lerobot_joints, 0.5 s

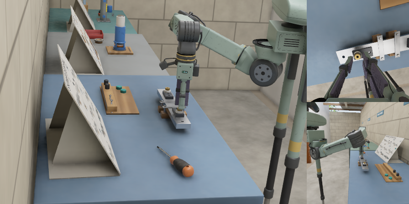R joints 21 110 -74 113 -65 96 96, 542 270 88, 0 0 -100, 1 -100 0, 27. Torso joints 582. Base. Camera 572 1896 681, 4 -94 -35, -100 -6 7
{"j1.pos": 20.9, "j2.pos": 109.8, "j3.pos": -74.0, "j4.pos": 113.4, "j5.pos": -65.4, "j6.pos": 96.0, "j7.pos": 96.3, "grip.pos": 23, "t1.pos": 582.3, "forward.pos": 0.0, "left.pos": 0.0, "turn_left.pos": 0.0}

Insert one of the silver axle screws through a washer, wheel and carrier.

{"j1.pos": 31.6, "j2.pos": 109.3, "j3.pos": -71.7, "j4.pos": 116.1, "j5.pos": -77.3, "j6.pos": 93.8, "j7.pos": 83.4, "grip.pos": 16, "t1.pos": 582.3, "forward.pos": 0.0, "left.pos": 0.0, "turn_left.pos": 0.0}
